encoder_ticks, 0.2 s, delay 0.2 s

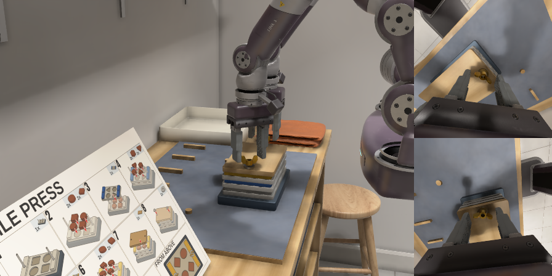R joints -18 12 28 103 -1 36 -68, 397 -82 135, 0 -1 -100, -100 6 0, 53. L joints -18 12 29 102 -1 37 -32, 398 82 136, 0 1 -100, 77 64 1, 52. Torso joints 681. Base. Camera 151 1191 548, 29 -91 -31, -95 -30 -1
1843,2188,2370,3219,2038,2461,1277,53,1844,2180,2384,3209,2039,2464,1686,52,681,0,0,2048

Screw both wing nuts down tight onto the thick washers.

1845,2185,2372,3225,2042,2450,785,14,1841,2180,2384,3207,2034,2468,2173,14,681,0,0,2048
